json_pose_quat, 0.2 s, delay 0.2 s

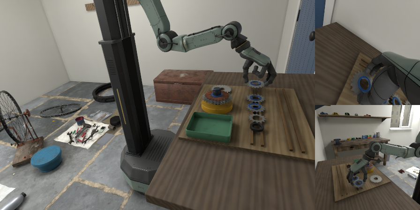R 677 -109 917, 0 1 -100, 99 -16 -1, 65, tips 20 15 149, 31 97 150, 8 101 150, -13 52 67. Base. Camera 598 -1046 1298, -38 79 -48, 92 37 -12
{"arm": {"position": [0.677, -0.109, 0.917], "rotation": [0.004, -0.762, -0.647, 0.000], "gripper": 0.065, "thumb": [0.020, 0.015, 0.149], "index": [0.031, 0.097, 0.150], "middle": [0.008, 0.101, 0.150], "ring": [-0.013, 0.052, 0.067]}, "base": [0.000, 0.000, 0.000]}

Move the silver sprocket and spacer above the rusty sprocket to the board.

{"arm": {"position": [0.675, -0.110, 0.908], "rotation": [0.002, -0.762, -0.647, -0.003], "gripper": 0.050, "thumb": [0.020, 0.030, 0.147], "index": [0.030, 0.091, 0.149], "middle": [0.008, 0.092, 0.149]}}
